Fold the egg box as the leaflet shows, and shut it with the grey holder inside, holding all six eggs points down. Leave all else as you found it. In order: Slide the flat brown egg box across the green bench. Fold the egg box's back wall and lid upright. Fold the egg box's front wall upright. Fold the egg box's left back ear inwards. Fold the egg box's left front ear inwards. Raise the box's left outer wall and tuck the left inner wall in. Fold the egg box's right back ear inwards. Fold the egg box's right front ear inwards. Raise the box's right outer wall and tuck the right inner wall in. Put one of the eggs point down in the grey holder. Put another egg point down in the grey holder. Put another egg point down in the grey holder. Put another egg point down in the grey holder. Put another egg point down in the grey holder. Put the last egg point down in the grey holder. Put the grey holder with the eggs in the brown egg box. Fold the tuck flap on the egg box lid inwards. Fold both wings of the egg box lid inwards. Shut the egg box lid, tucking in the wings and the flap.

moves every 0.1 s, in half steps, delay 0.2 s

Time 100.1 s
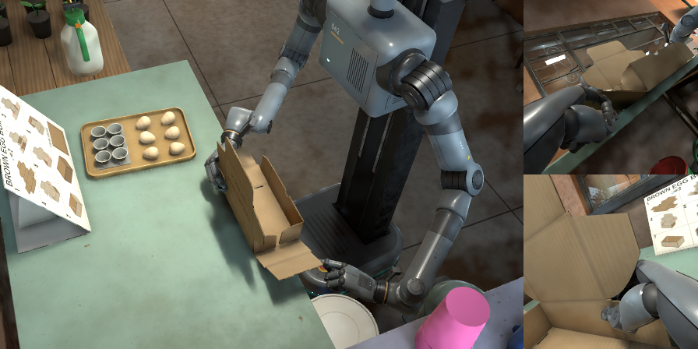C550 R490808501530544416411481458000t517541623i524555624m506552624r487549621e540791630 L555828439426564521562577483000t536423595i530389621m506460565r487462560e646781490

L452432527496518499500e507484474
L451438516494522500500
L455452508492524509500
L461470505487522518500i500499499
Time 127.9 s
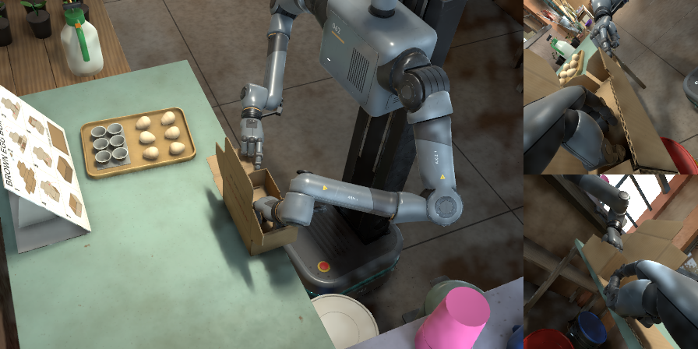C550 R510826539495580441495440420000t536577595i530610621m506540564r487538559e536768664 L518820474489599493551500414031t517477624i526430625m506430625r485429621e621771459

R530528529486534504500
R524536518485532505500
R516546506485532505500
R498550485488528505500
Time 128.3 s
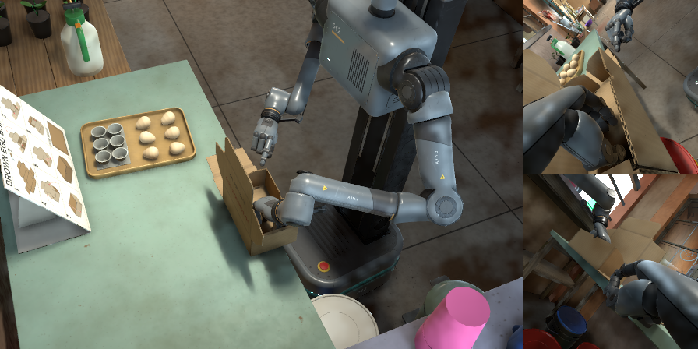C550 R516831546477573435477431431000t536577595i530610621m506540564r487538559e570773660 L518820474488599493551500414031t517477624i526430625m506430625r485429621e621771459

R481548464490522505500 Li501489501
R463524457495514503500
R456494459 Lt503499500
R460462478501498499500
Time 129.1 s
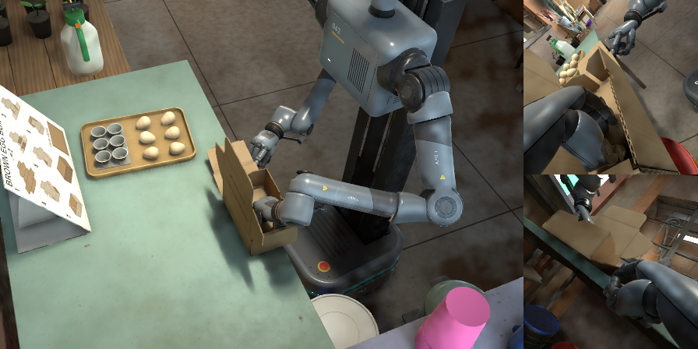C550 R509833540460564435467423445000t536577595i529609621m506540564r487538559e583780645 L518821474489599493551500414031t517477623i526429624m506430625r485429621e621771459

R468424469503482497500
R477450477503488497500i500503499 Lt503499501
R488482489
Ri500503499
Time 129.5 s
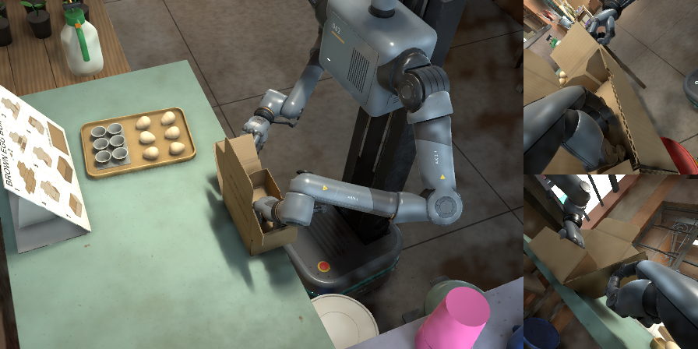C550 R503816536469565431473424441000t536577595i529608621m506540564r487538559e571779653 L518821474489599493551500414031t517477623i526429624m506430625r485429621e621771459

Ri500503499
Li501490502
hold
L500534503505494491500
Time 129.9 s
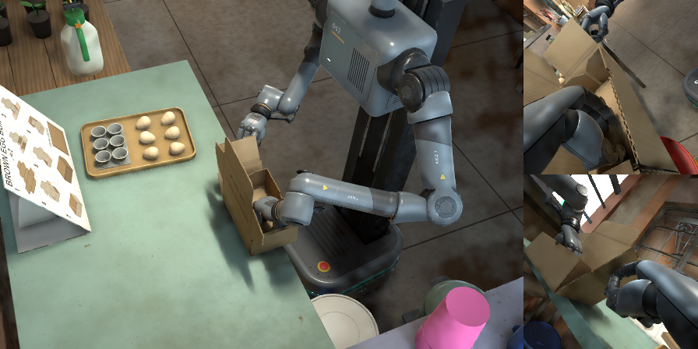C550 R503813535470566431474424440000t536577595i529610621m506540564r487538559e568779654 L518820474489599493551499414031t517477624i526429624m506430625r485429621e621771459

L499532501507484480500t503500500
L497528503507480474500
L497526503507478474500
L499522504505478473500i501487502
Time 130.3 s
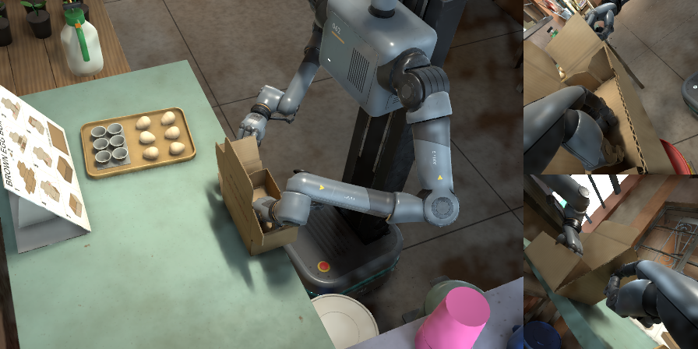C550 R502813535470565431474424440000t536577595i530611620m506540564r487538559e568779654 L518821474498600495557497418030t517477624i526431625m506430625r485429621e619771459

L499520504504478474500t499500500i501485502
L500518503504480471500t498500500m500499501
L501516501504480471500t497500500i501486502m500498502
Ri500501500 L503518500503486479500i501490501m500497502
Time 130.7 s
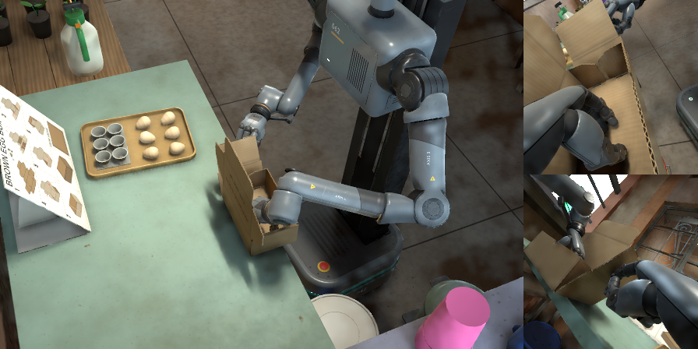C550 R502814535470565431474424440000t536577595i530611620m506540564r487538559e568779654 L517820475517599502569490428031t519477624i526427626m506431624r485429621e612771458

Li501495500
Li500498499m500496501
Ri500501499 Li500500499m500495502
L508522497499498492500i500502499r500500502
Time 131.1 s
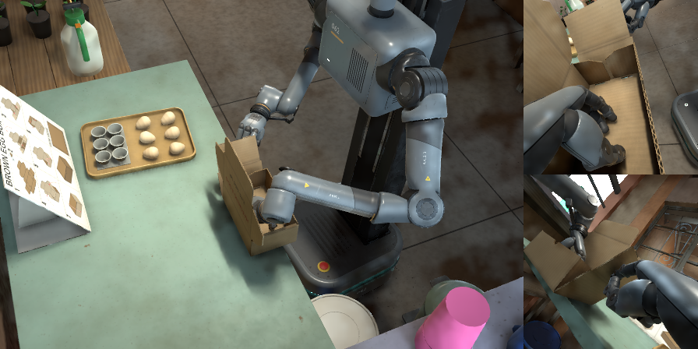C550 R502814535470565431474424440000t536577595i530611621m506540564r487538559e568779654 L517820476522597504572486432034t517477624i526420626m506432624r485429620e610771458

L507520498502494483500i499506499m500494502
L505520497504490474500i499508499m500493502
L505522497503492476500
Ri500501500 L510524495502496483500
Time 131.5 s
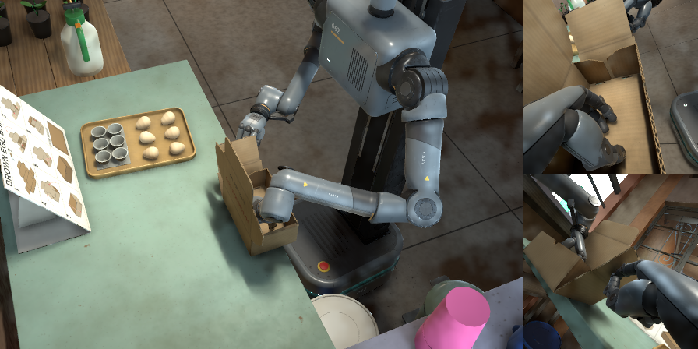C550 R502814535470565431474424440000t536577595i530611620m506540564r487538559e568779654 L516819476526596505573483434033t517477624i526424625m506431624r485430620e609771458

Ri500501500 Lr500498503
Ri501500500 Li500501500m500495501
R497500495500498500500
R490484481501492501500
R481464462503482505500 Lr500497503
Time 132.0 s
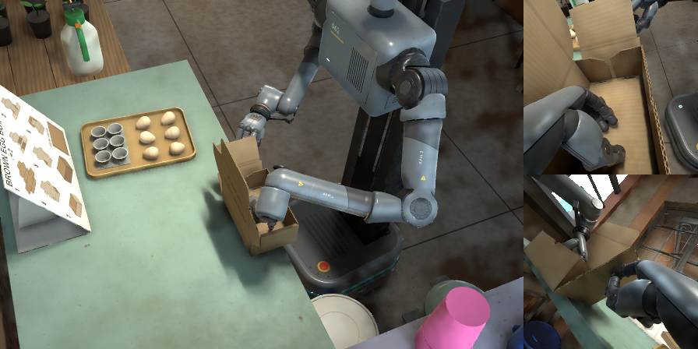C550 R502814535470565431474424440000t536577595i530611620m506540564r487538559e568779654 L516819476530595506574480435032t517477624i526429625m506429625r485430620e606771457

R476462458501478514500 Lm500497501
R477472466496478523500
R480480471493478526500 Lm500498501r500496503
R481484470495478527500
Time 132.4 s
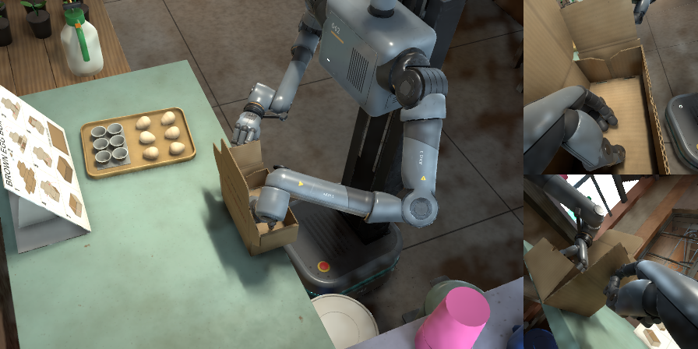C550 R499808529474564428485424437000t536577595i529610621m506540564r487538559e554779655 L516819476530595506574480435032t517477624i526430625m506428625r485430620e606771457

R480486469495478527500 Lm500499501
R479486466493478526500 Lr500496503
R483488450491484519500 Lr500495503
R489494434492492509500 Lm500500501
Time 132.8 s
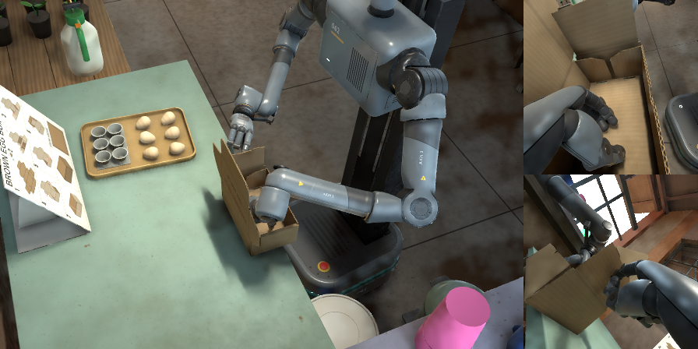C550 R496803523474555421510420441000t536577595i529610621m506540564r487538559e538778654 L516819476530595506574480435032t517477624i526430625m506428625r485430621e606771457

R495498448
R497500476499500499500 Lr500494503
hold
Lm500501500r499493503
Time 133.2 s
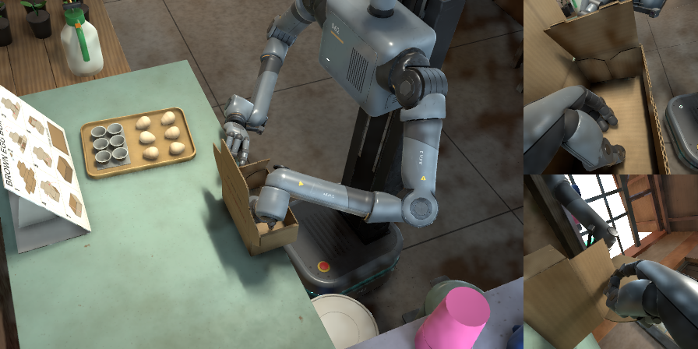C550 R493801513476548416522418447000t536577595i530610620m506540564r487538559e530781645 L516819476530595506574481435032t517477624i526430625m506428625r485431621e606771457

hold
hold
Rt500496505i500499501m500500503
Rt497477521i500498502m500498517r500497510 Lr499492503
Rt492449530i500497502m500520548r500505538
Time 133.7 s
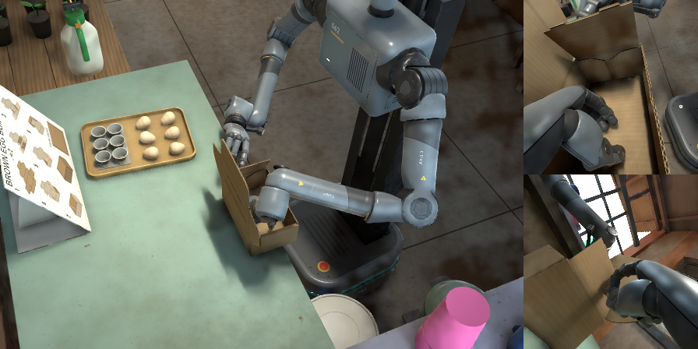C550 R493801512476548415522418447000t536577595i530610620m506540564r487538559e530782645 L516819476530595506574480436031t517477624i526430625m506429625r485430621e606771457

Rt487426524i500496502m500549556r498536559
Rt484432509m500562542r495562551 Lr499492503
Rt488454498m500546515r495564525
Rm500526500 Lr499492503
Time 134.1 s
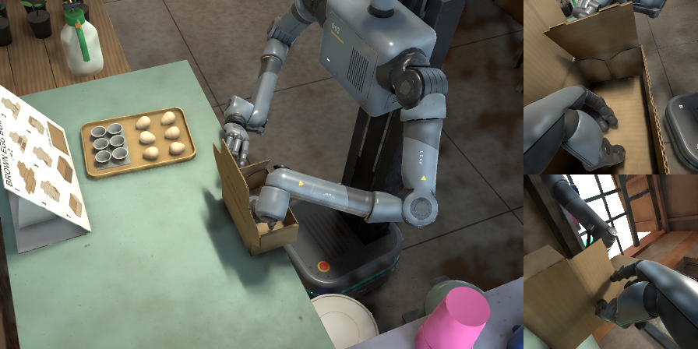C550 R493801512476548415522418448032t529533624i529609622m506554610r488540597e530782645 L516819476530595506574480436031t517477624i526430625m506429625r485430621e606771457

Ri500497501m500513498r498518498 Lr499491503
Rt499497499
R498504493t499501500i499492503m500498500r500500499
R504504477t499507501i499486502m500489500r501493499
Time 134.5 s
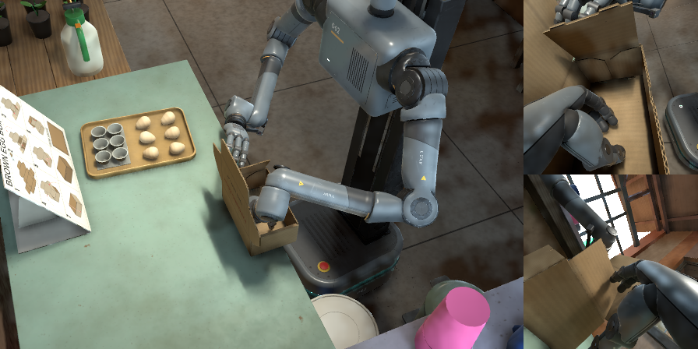C550 R493801512476548415522418448096t517488622i529608622m506604624r482604622e530782645 L516819476530595506574480436031t517477624i526430625m506429625r485430621e606771457

R512504460t500511502i498482502m500487501r501489500
R512508460t500513501m500488500r501488500 Lr499491503
R508512470t500513500i499488500m500488500r501488500
R504514477t500511500i499488500m500488500r501489500 L512528495501504496500
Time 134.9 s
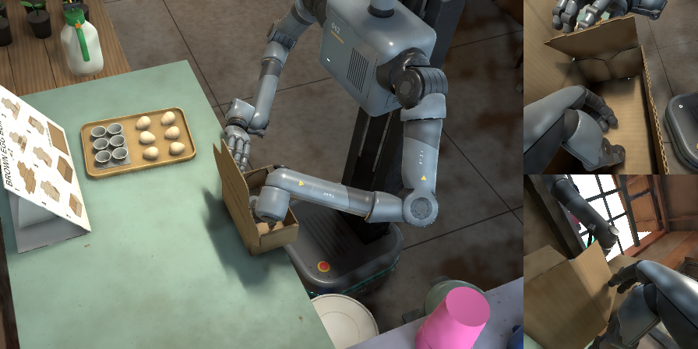C550 R495801509476548415522418448086t517494623i528596625m506597624r483599621e530783642 L516819476530595506574480436031t517477624i526430625m506429625r485430621e606771457

R504516480t500511500i499488500m500488500r501488500 L512530495499510504500r499491503
R505516483504500501500t500513500i499488500m500488500r501488500 L514530493499512510500m500500499
R503514484507500504500t500499500i500501500m500488500r501488500 L514528493498514511500
R503510484513500506500t503506500i500498500m500501500r500496500 L511526494498516511500r499489503
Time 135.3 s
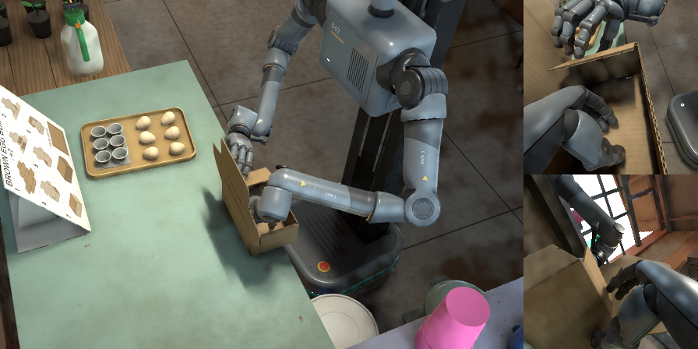C550 R497803504476548415522418448059t517508624i527585625m506583625r484585621e531786638 L516819476526597503572483433031t517477624i526430625m506429625r485430621e608771457

R502510483520500507500 L510526495498516511500m500501501
R500510484523498507500 L510524495499516513500
R502510486522498509500 L508524494498516514500m500500502r499489502
R502508486523500510500 L508524494497516513500
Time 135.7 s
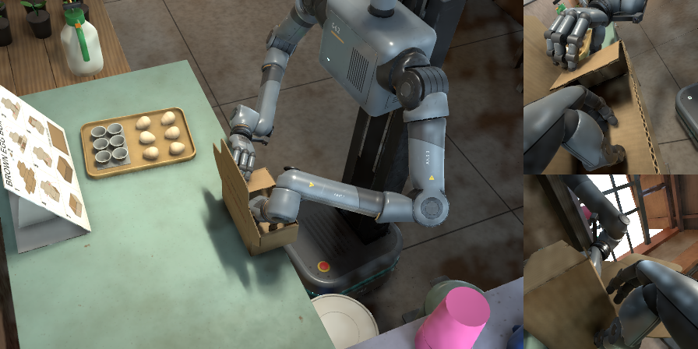C550 R498805503473555421525424439053t514510623i527582625m506578625r485576621e528785638 L517820475512599498566491425031t517477624i526430624m506430623r485430622e613771458

R502510486526500510500 L509524492495516514500i500499501r500494500
R502510489527500508500 L509526492495516514500m500498501r501506498
R501512490527500508500t504503501 L509528492497516516500t498501500m500499500r501509498
R501512490526500510500t504506500i499496499m500496499r500499500 L508528491498512511500t497501500r501509498
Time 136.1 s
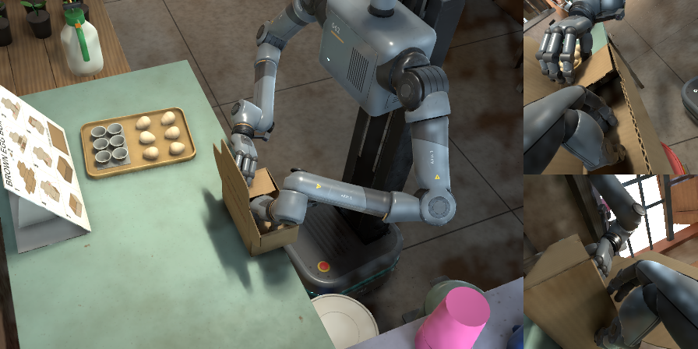C550 R498806502469566431531439427052t515512623i527581625m506580625r485577621e520781638 L517821475498600495558497419030t519476624i526429624m506430625r484419623e618771459

R499510492526500510500t503506500r500496500 Lt496502500
R499510492526498510500i499496500m500496500 L504530493t495503500
R500510494526498510500t502506499i499496500m500497500r500496500 Lt495504501i500502500
R498512496525500508500t501506499 Lt495504501i500502500
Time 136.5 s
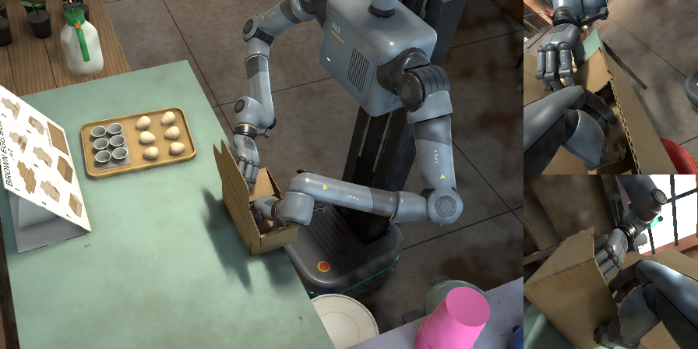C550 R498808501463575445535456417048t517514624i526578624m506577624r485576621e508774635 L518820475489599494552501415030t519475623i526428625m506429625r485428621e621771459

R497514497526502507500t501506500i500496500m500497500r500497500 Lt495504501i500502500
R497516497527500508500t501505500i500496500m500497500 Lt495505501i500503500
R499518499528500511500r500498500
R499522499528500511500t500504500i500496500m500497500r500497500 Lt494506501
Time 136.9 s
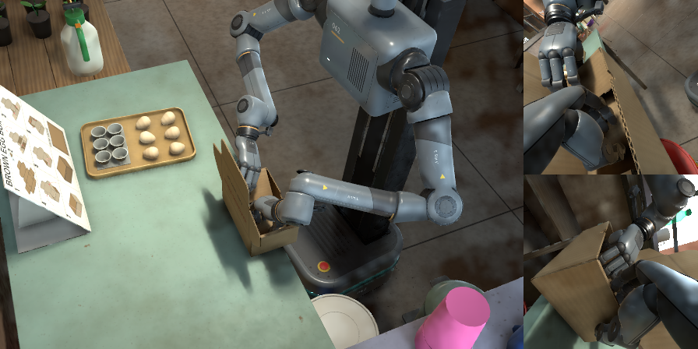C550 R498810502457581459537475411040t517518623i526575624m506574624r485572621e499767630 L518821475489599494552501415030t518475623i526428625m506429625r485429621e621771459

R497522500527500508500t500504500m500497500r500497500 Lt494506501i500503500
R496516499519500506500i500496500m500497500r500497500
R496508499509500502500t500504500i500496500m500497500r500497500 Lt494507501i500503500
Rt500505499i500495500m500497500r500497500
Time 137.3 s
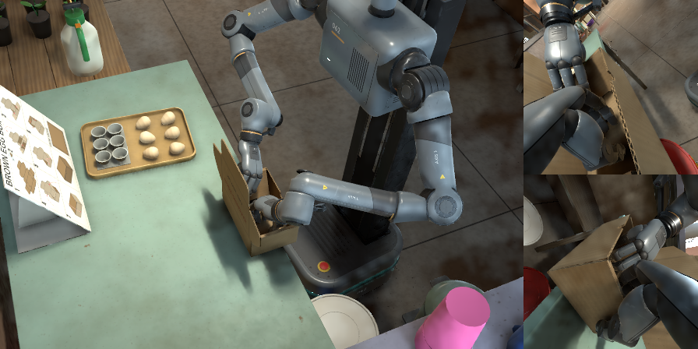C550 R498814503451584476539496408032t518523623i526572624m506571624r486568621e493763623 L518821475489599494552501415030t518475623i526429625m506429625r485429621e621771459

Rt499499500i500499500m500501500r500503500 Lt494508501i500503499
Rr500505500
Rt499496501 Lt494508501
Rt500498501
